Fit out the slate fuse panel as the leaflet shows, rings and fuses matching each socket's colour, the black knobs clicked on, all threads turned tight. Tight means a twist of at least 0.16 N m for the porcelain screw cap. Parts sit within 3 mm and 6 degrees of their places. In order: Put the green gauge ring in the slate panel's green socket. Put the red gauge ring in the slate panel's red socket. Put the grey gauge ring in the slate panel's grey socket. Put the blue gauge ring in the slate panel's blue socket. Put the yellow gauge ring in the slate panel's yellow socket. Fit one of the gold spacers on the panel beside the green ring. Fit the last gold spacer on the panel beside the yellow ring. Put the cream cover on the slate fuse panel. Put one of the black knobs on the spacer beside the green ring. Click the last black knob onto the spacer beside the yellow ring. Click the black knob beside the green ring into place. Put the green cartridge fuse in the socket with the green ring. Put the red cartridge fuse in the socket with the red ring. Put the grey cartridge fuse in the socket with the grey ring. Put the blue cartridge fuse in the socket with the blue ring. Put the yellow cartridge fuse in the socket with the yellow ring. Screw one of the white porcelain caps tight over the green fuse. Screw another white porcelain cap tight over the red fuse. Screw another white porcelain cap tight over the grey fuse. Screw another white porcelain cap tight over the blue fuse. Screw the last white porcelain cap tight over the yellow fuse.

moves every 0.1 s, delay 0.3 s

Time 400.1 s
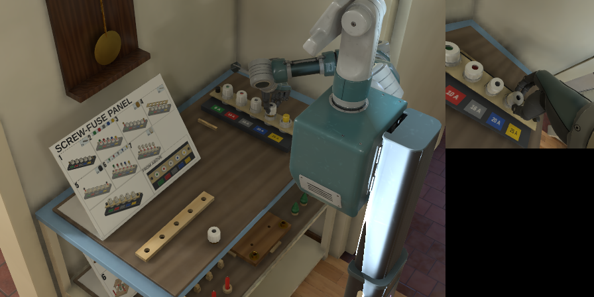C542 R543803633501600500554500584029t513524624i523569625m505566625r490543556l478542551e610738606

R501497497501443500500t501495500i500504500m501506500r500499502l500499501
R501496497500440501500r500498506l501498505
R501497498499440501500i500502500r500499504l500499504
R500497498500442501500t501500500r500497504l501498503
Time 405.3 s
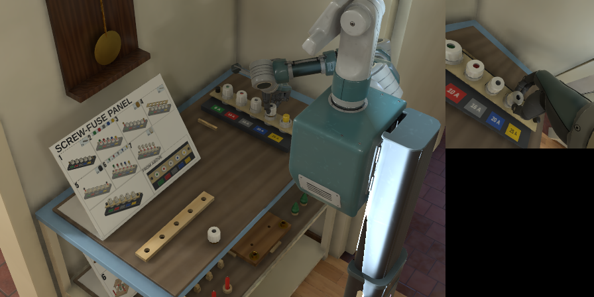C542 R543803632501600499555500584027t515526624i524568625m506566624r490543556l478542551e610738606

hold
R498498500501499501500t504516496i499492498m499494498
R498498500501498501500t501506499i499497500m500498500
Rt500499500i500501500m500501500
R499498499500495501500t500499500i500501500
R499498499500477501500t500499500i500502500m500502500
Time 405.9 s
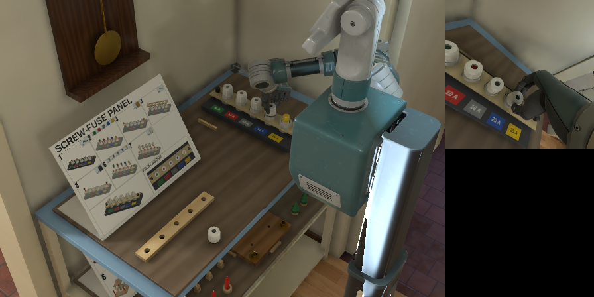C542 R543803632501600500554499584027t515525624i524568625m506566624r490543556l478542551e610738606

R500498499500456500500t501498500i500502500m500502500
R501497498500443500500t501495500i500505500m500505500r500500501l500500501
R501497498500440500500t500495500m500506500r500500503l500499504
R500497498500440501500t500497500m500504500r500499503l500499503
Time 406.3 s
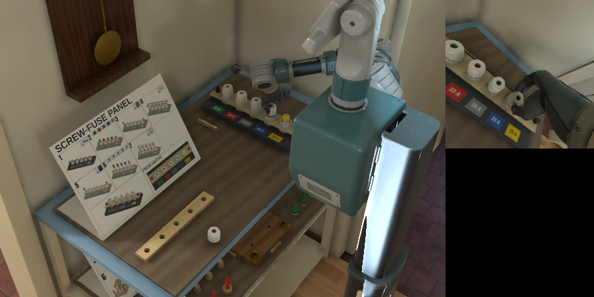C542 R542803633501600500527500596033t515522625i524571626m506569625r490543556l478542551e617734606

R500498498500442501500r500498506l501498505
R500498498500451501500r500499504l500500503
R500498499500460501500t500501500r500501503l500500503
R500498499499466501500r500500502
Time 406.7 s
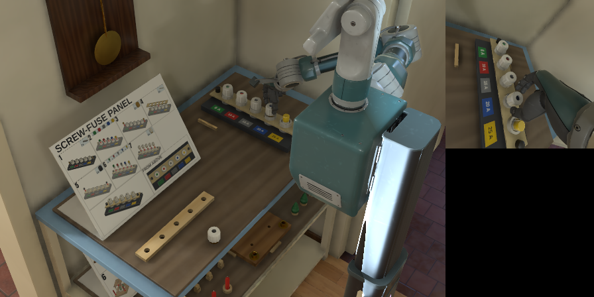C542 R543803632501600500448501585042t515518624i524575626m506575625r490541560l478540555e632722602

R500498499499468501500r500500502
R500498500500470501500l501500501
R500499499501472500500r500499501
R500500499501473500500r500499501
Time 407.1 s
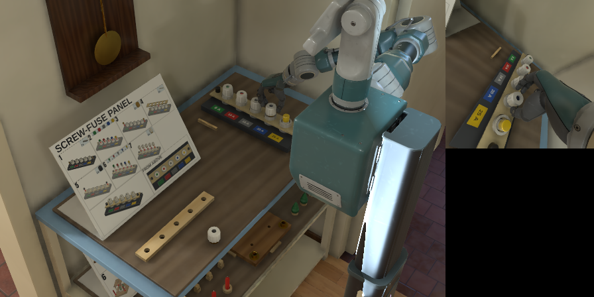C542 R543802632501600500413501549041t515519624i524575626m506575625r490541564l478540558e636717601

R500501498500472500500r500499501l500499501
R500500499500469500500
R499499498500466500500
R498499498499464501500e483512507
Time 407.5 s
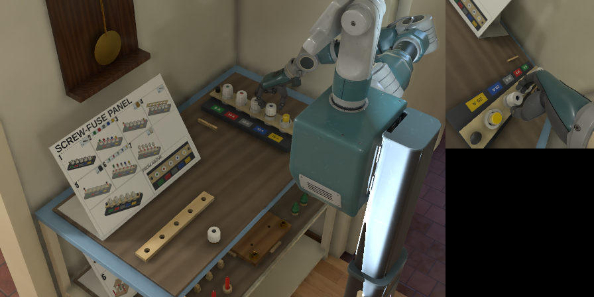C542 R543802633500600501402500518041t515519624i524575626m506575625r490541565l479540559e635718602

R499500498499457501500
R499500499500448500500t500501500i500498500
R499501499500442500500t500505500i500494500m500494501
R499501499500441500500t500505500i500494500m500490501e447520512
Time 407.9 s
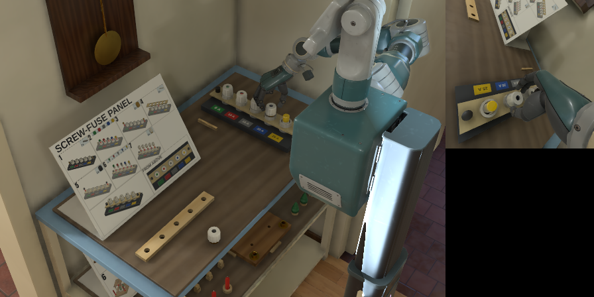C542 R543803633500600500404500472041t515519624i524575626m506575625r490540566l478539559e628723604

R500500499500457500500t500505500i500494500m500495500
R501499499t500500499m500498500
R502500498501511499500t500507499i500496499m500498499
R503500498501538499500t501514497i499492498m500494498r500500497l501500498
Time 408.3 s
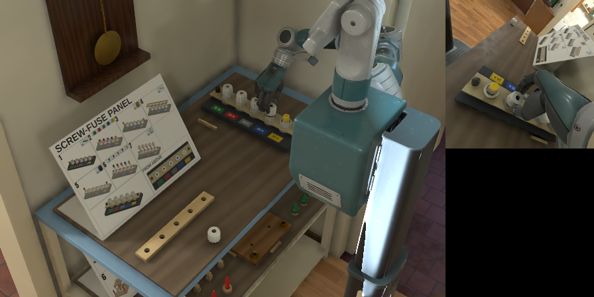C542 R542803633498600500456499410031t515523625i524569626m506567626r490540566l478539559e611730609

R502500498500554499500t502521495i499490497m500491496
R502499498500559500500t504519495r500500497l501501497
R501499497500554500500t505520495i498488497m500490497r500500497
R501499497500546500500t506520495i498489497r500500497l501500498
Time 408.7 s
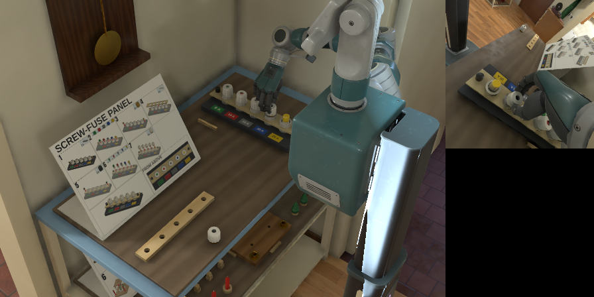C542 R542803633499600501432500426028t513525624i524568626m506566625r490540564l479539558e620727607

R501499497500540500500r500500497l500500498
R501500496500536500500
R501500496500532500500t506520494r500501497l500500498
R501500496500528500500
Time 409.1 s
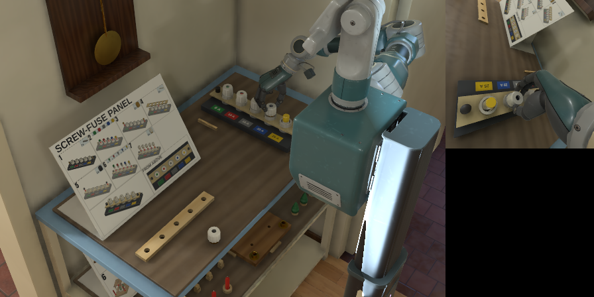C542 R542803633500600500401500487027t513525624i524568625m507566625r490540561l479540555e632720603

R500500495500527500500t507520494m499490496l500501498
R500500495500527500500i498488497r499501498
R500500495500529500500
R500500495501532500500
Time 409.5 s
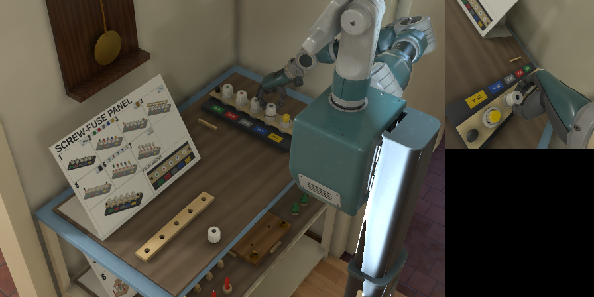C542 R543803633501600500406500533027t514526624i524568625m506566625r491541558l479540553e635717601

R499500495501533500500r500502499l500501499
R499499496500537500500
R498500496500547501500
R498500496500556501500t503519495e472527509
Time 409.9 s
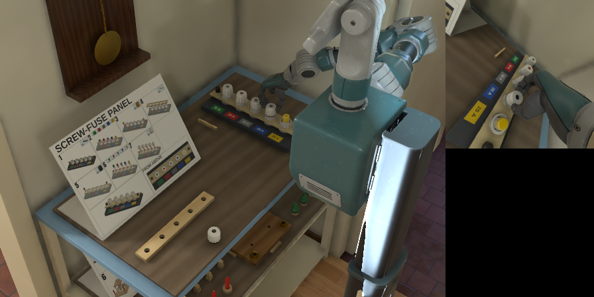C542 R543803633501600501424500565027t516526624i523569626m506566625r490542556l478541552e635719601

R498500496501560500500e463532510
R498499497501560500500e456533509
R498499497501560500500
R498499498500552500500
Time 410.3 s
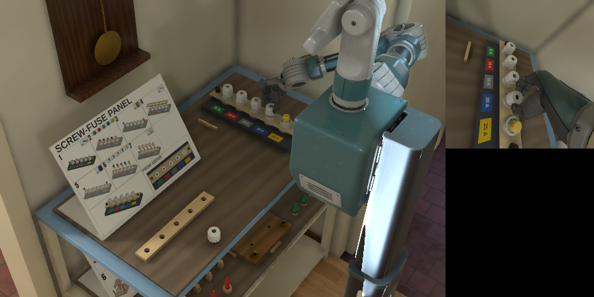C542 R543804633500600500480500598027t516526624i523569626m506565625r490543556l478542551e625728604

R499499498500531500500
R499499498
hold
Rt503515496i499490497m500494498
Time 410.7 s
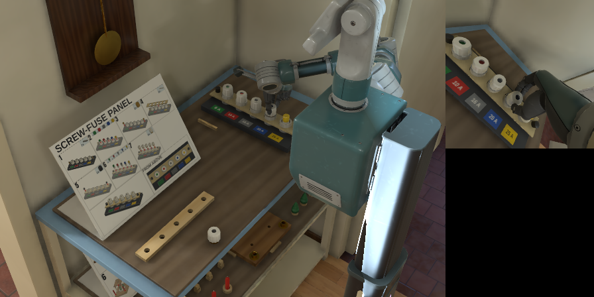C542 R543804632501600499554500584027t515525624i523568626m506565625r490543556l478542551e611739606

Rt502512497i499492498m500496498
R499499499500499500500t501505499i500497499m500498499
Rt500499500i500500501m500499500
R499499499500498500500i500501500m500501500
R499499499500497500500t500499500i500501500m500502500
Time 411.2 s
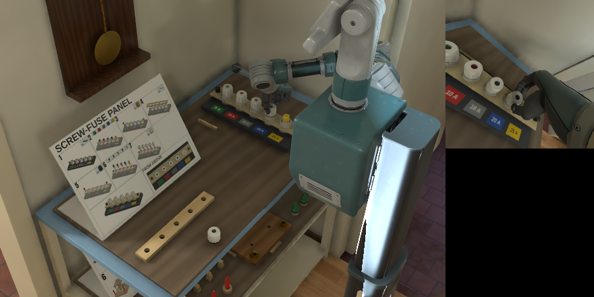C542 R543804632500600500555500584027t515525624i523569626m506565625r490543556l478542551e611739606

R499498499500481500500t500498500i500502500m500502500
R500498499500460500500t500496500i500504500m500505500
R501497498500445500500t500495500i500505500m500507500r500499502l500500503
R502498498500441500500t500497500i500503499m501506499r500498506l501498505
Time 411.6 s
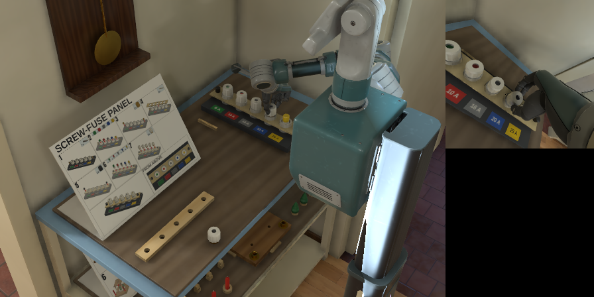C542 R542804632501600499546500589032t515523624i524571626m506569625r490543556l478542551e612738606

R501497499500441501500m501503500r500498504l500499503
R500498499500441501500r500499506l501498504
R500498499500449501500r500499505l501499504
R501498499500459501500l501499503
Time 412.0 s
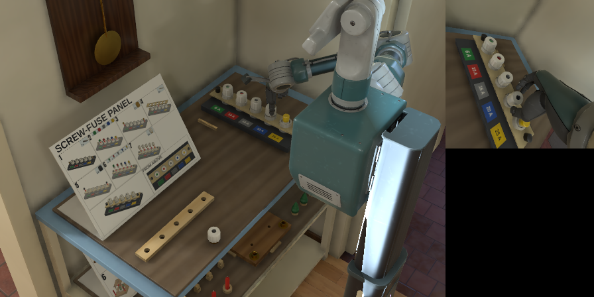C542 R543803632501600500480500598042t515519624i523575625m506575625r490541560l478540555e629726603

R500498499500466501500r500500502l500500502
R501498499500468500500r500500501
R500499499500470500500
R500499500500472501500
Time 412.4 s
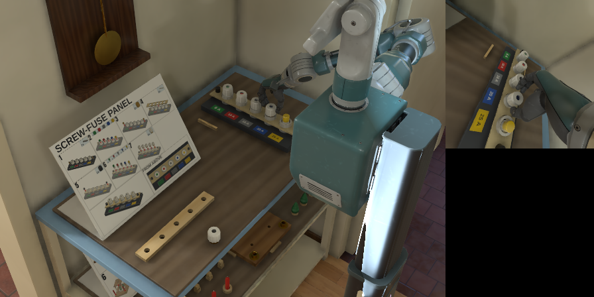C542 R543803632501600500424500565042t515518624i524575625m507575625r490540565l479539559e636718601

R500500499500473501500
R500500499500473500500
R500500498500470500500
R499500498500467500500e486508507
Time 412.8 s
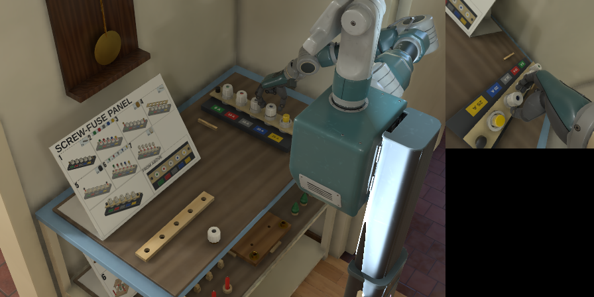C542 R543802633500600500404500530042t515518624i524575625m507575625r490540566l479539559e636717601

R499500498500464501500
R498499499500459501500
R500500498500451500500
R499500499500444500500t500505500i500496500m500495500
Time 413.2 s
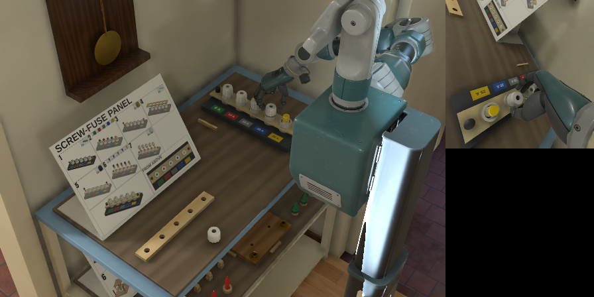C542 R543803633500600501401501488042t515518624i524575625m507575625r490540566l479539559e631720603

R499501499500441500500t500511500i500490500m500489500
R499501499500450500500t500503500i500499500m500499500
R500500499500472499500t501508498i500497499m500497498r500500499l500500499
R502499498500501498500t501516496i499494499m499495498r500500497l501500497
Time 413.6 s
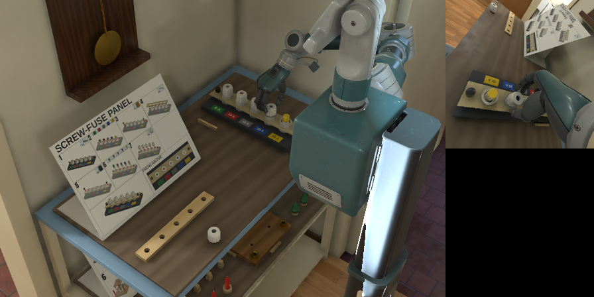C542 R542803633499600500439499421032t515523624i524571625m507570625r490540566l479539559e616729608

R502499498500531499500t501520494i499492498m499492497e525491496
R502499497500550499500t501518495i499492498r500500497l501501497
R501499497501559500500t503520495i499491498m500493498r500500497
R500499497500557500500t504519495l500500498
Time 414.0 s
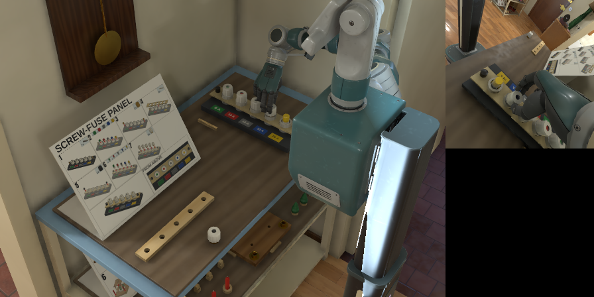C542 R542804633499600500445499417028t514526624i523569625m506567624r490540563l479539557e614730608

R500499497500548500500t505519495r500500497l500500498
R500500497500541500500l500500498
R500500497501537500500r500501497l500501498
R500500497501533500500
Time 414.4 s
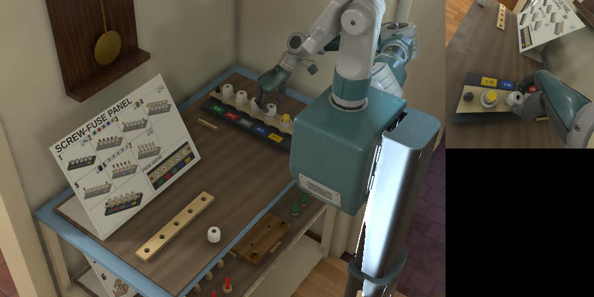C542 R543804633500600500403500476027t513526624i524569625m506568624r490540560l479540554e630722604

R500500496500529500500
R500500496500527500500t505519495r499501499l500501499
R500500496500527500500
R500500496501528500500
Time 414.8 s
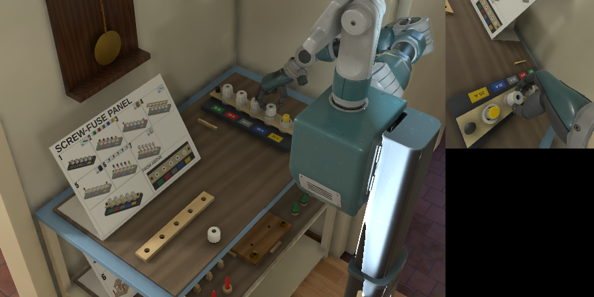C542 R543804633501600500402501522027t514526624i524569625m506567624r490541557l479541552e635718602

R499500496501531500500i498490498r500501499l500500499
R499500497501533500500
R499500497500535501500
R499500497500544501500
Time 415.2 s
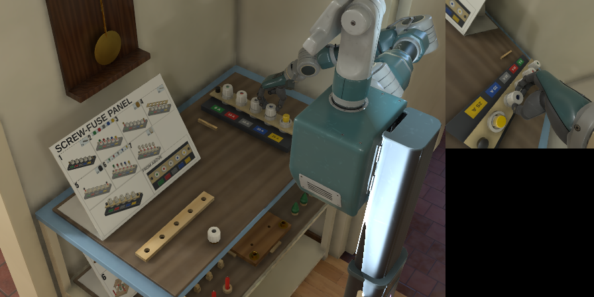C542 R543804633501600500418501557027t515527624i524570625m506568624r490542556l478542551e635718601

R499500497501553500500
R499500498501559500500e465531510
R499500498501560500500
R499500498501561500500
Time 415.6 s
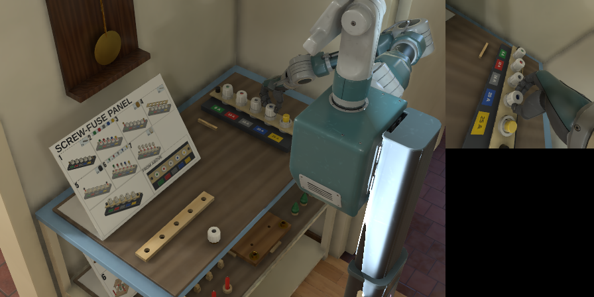C542 R543804633500600499455500589027t516527624i523570625m506568624r490542556l478542551e630724603

R500500498500557499500
R500499498500538499500
hold
R501499499
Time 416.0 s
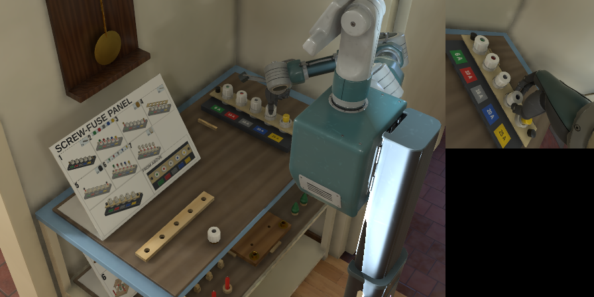C542 R543804632500600500534500594027t516527624i523570625m506567624r490542556l478542551e614737606

hold
hold
hold
Rt500519494i499489497r500501500
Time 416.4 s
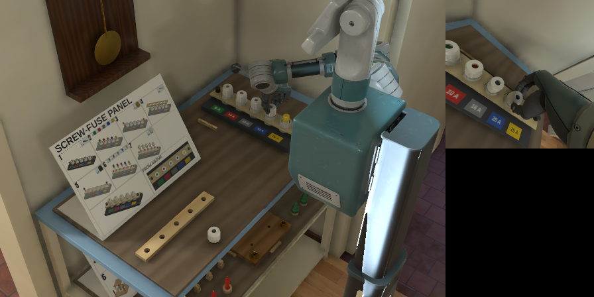C542 R543804632501600500555500584027t517526624i523570625m506567624r490542556l478542551e611739606

Rt500513496i499492498m500495498
Rt500504500i500498500m500499500r500500499
R500499499500498500500t500499500i500501500m500501500r500499500
Ri500502500m500502500
R500499499500494500500t500499500i500502500m500502500
R500499499500477500500t500499500i500503500m500503500
R500498498500459500500t500495500i500505500m500505500r500499502l500499501
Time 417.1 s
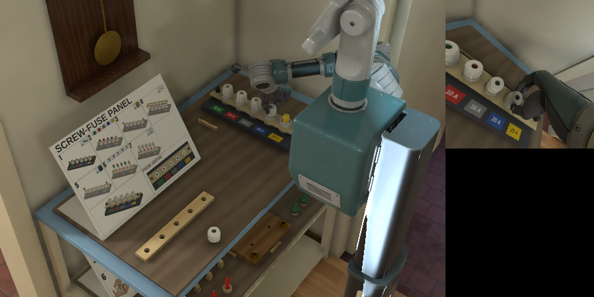C542 R543804632501600500553500585030t517524625i524570625m506568625r490542556l478542551e611739606

R500497498500448500500t499495500i500503500m500505501r500499504l500499503
R500497498500445501500t498497500i500501500r500499503l501498504
R499497499500445501500r500499506l501499505
R500497499500446501500l501500503
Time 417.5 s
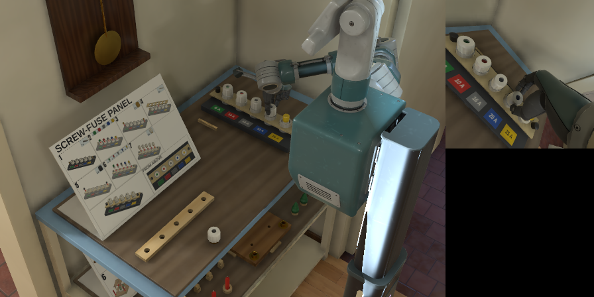C542 R543803632501600500510500600040t517520625i523575625m506573625r490541558l478541552e621733605

R500497499500451501500r500500504l500500502
R500498498500456501500r500500502l500500502
R500498498500461501500r500500502
R500498499500466501500l500500502
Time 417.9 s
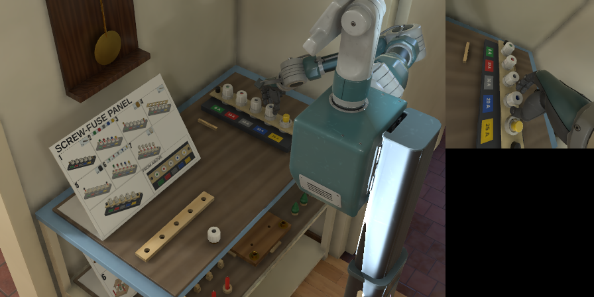C542 R543803632501600500447501585041t515519625i523575625m506574625r490540563l479540557e634721602

R500498500500471501500
R499498500500473501500
R499499499500472500500
R499499498500471500500
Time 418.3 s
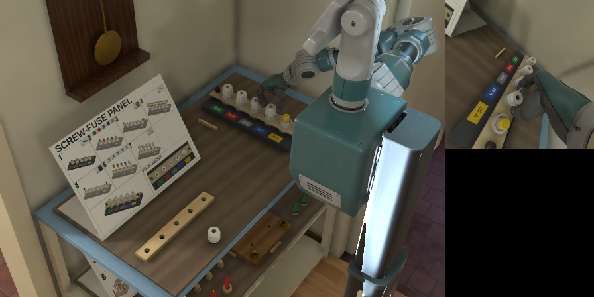C542 R543803632501600500412501548041t515519625i523575625m506574625r490540566l478540559e636717601

R500499498500471501500e491503505
R500499498500471501500
R499499499500466501500
R499500498500457500500
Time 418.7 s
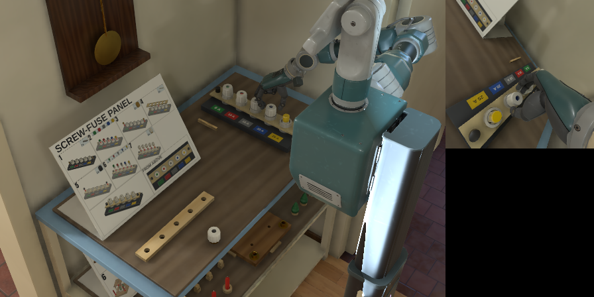C542 R543803633500600500400500507041t515519625i523575625m506574625r490540566l478540559e634718602

R499500499500450500500
R499500499500446500500
R499501499500445500500
R500501499500445500500
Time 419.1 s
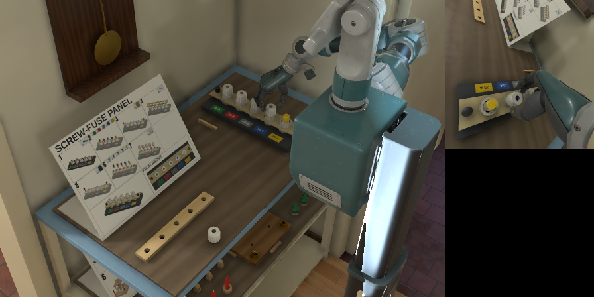C542 R543803633500600501408500461041t515519625i523575625m506574625r490540566l478540559e626724605

R500501499500445499500e446513509
R500501499501446499500
R500501500501457499500t500507500i500494500m500494500
R501503499500477499500t500512500i500489500m500488500
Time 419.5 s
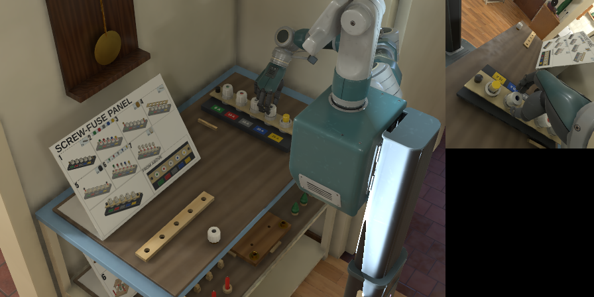C542 R542804633498600499468499405041t515519625i523575625m506574625r490540566l478540559e608732609

R502503499t500505499i500498500m500498499l501500500
R502503499501499499500t501513496i499494498m500495497r500500498l501500498
Rt502526491i499489496m500491495r500500497
R501501499t504532488i498484495m500486495r500500497l500500497
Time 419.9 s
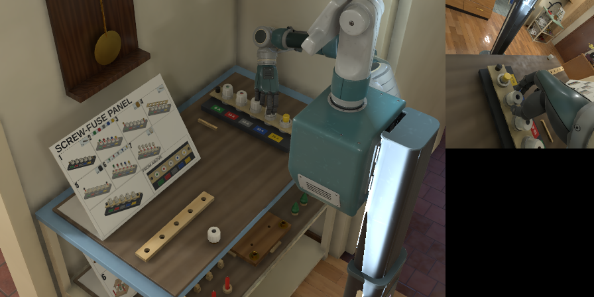C542 R542804633498600499506499400029t515525625i524570626m506568626r490540566l478540559e598733610

R501500498501512499500t504530489r500500497
R502500498501533499500t504530488i498483495m500486495r500500497l501500498
R502500498500550500500r500500497l501501498e541495496
R502500497500557500500t505531488r500500497l501501498
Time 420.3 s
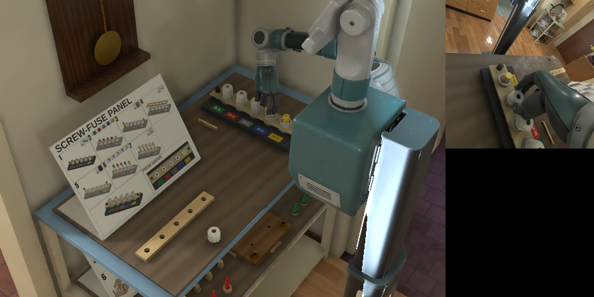C542 R542805633499600499506499400026t514527624i524569625m506567624r490540563l479540556e598733610

R502500497500558500500l500500498
R501500496500558500500r500501497l500500498
R501500496500556500500
R501500496500551500500
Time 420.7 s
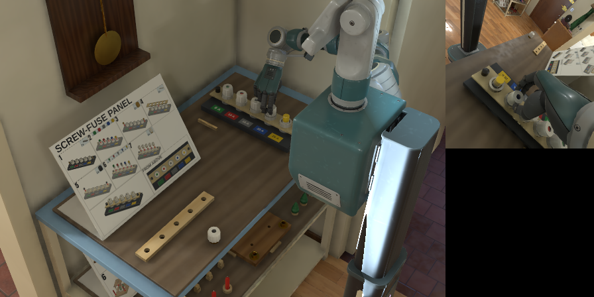C542 R542805634500600500435500424026t513527624i524568625m506567624r490540559l479540553e617730607

R501501496500546500500t508531488r499501499l500501499
R500501496500539500500
R500501496500532501500
R500501496500528500500t508531488r500502499
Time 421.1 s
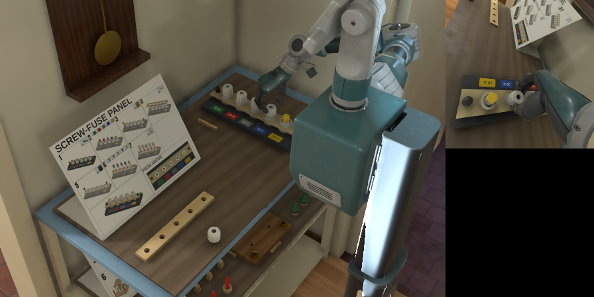C542 R543805633501600501401501484026t513527624i524568625m506567624r490541557l479541552e631722603

R500501495500526500500
R499501495500521500500
R499500495500511501500
hold
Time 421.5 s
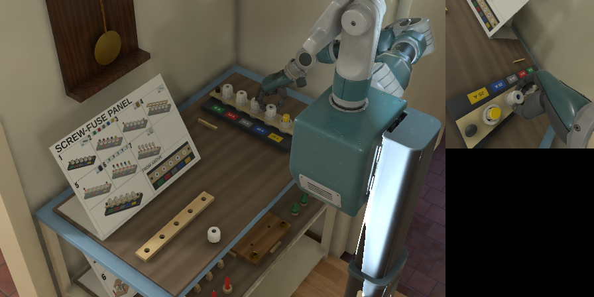C542 R543805633501600501403500525026t514527624i524569625m506567624r490543556l478541551e635718602

hold
hold
hold
R499501496500511500500
